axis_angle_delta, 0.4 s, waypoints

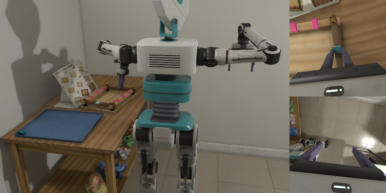R 309 -430 1076, 0 0 -100, 0 -100 0, 128. L 543 459 824, 5 24 -97, 98 -17 1, 33. Base. Camera -1553 -241 1623, 90 22 -38, 22 -97 -3

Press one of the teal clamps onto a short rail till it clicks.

right position: 0.0 0.1 0.0; rotation: -0.60 0.80 -0.04 0.1
left position: 0.0 0.1 -0.7; rotation: 0.32 -0.72 -0.62 0.3; gripper: 4.5
base: -0.1 0.0 0.0
